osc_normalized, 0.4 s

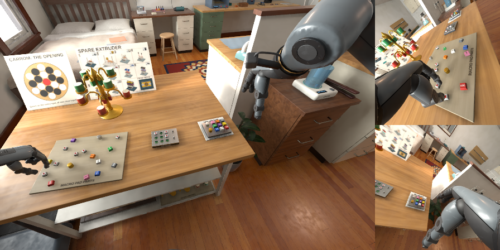R 493 -154 1142, 0 0 -100, 100 0 0, 96, tips 17 -13 122, 29 106 124, 6 107 125, -18 107 121. L 386 598 860, 3 -4 -100, -83 55 -5, 9, tips 16 -28 124, 25 -64 125, 6 -44 75, -13 -40 67. Camera 130 6 1404, 69 5 -72, 7 -100 0

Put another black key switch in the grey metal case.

[0.000, 0.000, 0.000, 0.000, 0.000, 0.000, -1.00, 0.000, 0.000, 0.000, 0.000, 0.000, 0.000, 0.000, 0.000, 0.000, 0.000, 0.000, 0.000, -0.039, 0.072, -0.105, 0.005, 0.003, 0.011, 0.80, 0.000, 0.000, 0.000, 0.000, 0.000, 0.000, 0.000, 0.000, 0.000, 0.000, 0.000, 0.000]
